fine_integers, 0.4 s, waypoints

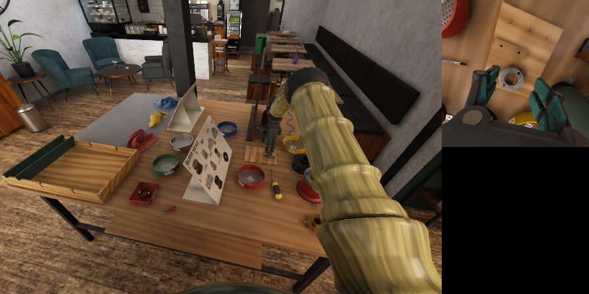R 901 -555 89, 1 0 -100, 92 -38 0, 69. Base. Head -16 40. Camera 132 -24 818, 74 -21 -64, -27 -96 0
90114,-55487,8882,26093,17481,98,6871,0,0,0,-2779,6978

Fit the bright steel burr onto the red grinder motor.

89780,-55757,8190,24985,19049,97,7771,-4,0,-2,-2766,6975
